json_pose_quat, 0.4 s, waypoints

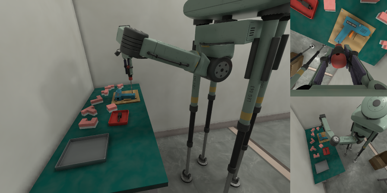R 343 -496 213, 0 0 -100, -13 -99 0, 32. Base. Camera 828 260 414, -57 -72 -41, -76 65 -7
{"arm": {"position": [0.343, -0.496, 0.213], "rotation": [0.001, 0.998, -0.063, 0.001], "gripper": 0.032}, "base": [0.000, 0.000, 0.000]}

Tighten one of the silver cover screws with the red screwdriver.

{"arm": {"position": [0.344, -0.494, 0.210], "rotation": [-0.001, 0.844, -0.536, 0.001], "gripper": 0.023}}
